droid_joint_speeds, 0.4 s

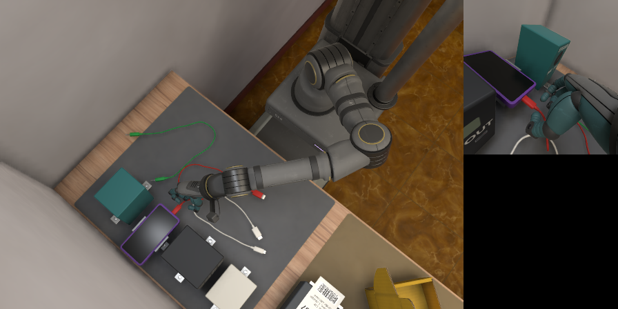R joints -61 71 -86 105 63 39 51, 569 -67 65, 40 8 -91, 18 -98 0, 13, tips 14 22 90, 14 57 91, 5 37 62. Torso joints 518. Base. Camera 649 143 1158, -24 -18 -96, -64 77 1

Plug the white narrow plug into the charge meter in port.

[0.08, -0.69, 0.35, 0.17, 0.25, -0.38, -1.51, 0.84, 0.000, 0.000, 0.000, 0.000, 0.000, 0.000, 0.000, 0.000, 0.000, 0.000, 0.000, 0.000, 0.000]
